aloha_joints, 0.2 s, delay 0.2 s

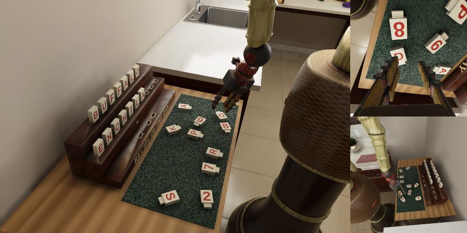R joints -36 36 24 127 43 -28 -142, 404 159 77, 36 -14 -92, 67 73 15, 42. Torso joints 414. Camera 76 970 645, 45 -67 -60, -81 -59 5
[-0.621, 0.633, 0.420, 2.225, 0.753, -0.487, -2.477, 0.32, 0.414]

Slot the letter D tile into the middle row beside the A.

[-0.622, 0.723, 0.355, 2.227, 0.855, -0.446, -2.760, 0.32, 0.414]
